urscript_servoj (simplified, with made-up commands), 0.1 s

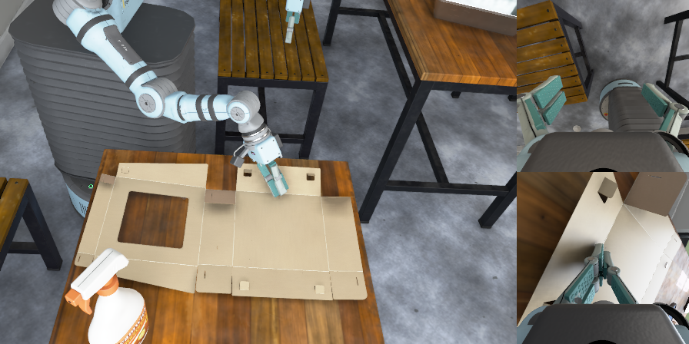R joints 51 23 60 8 -79 -56, 605 -442 732, 51 -25 -82, 53 -66 53, 0. L joints 70 0 45 0 -115 0, 552 213 776, 0 0 -100, 0 -100 0, 120. Torso joints 134. Camera 582 -1193 1610, -3 67 -74, 98 15 10
right: servoj([0.8865, 0.4101, 1.0471, 0.1397, -1.3795, -0.9773])
right: rq_move(255)
left: servoj([1.2277, -0.0010, 0.7789, -0.0011, -2.0082, 0.0009])
left: rq_move(0)
set_torso([0.134])

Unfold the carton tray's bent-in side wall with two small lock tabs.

right: servoj([0.8598, 0.3728, 1.0447, 0.0536, -1.3446, -1.0815])
left: servoj([1.2420, -0.0042, 0.7425, -0.0039, -1.9891, 0.0028])
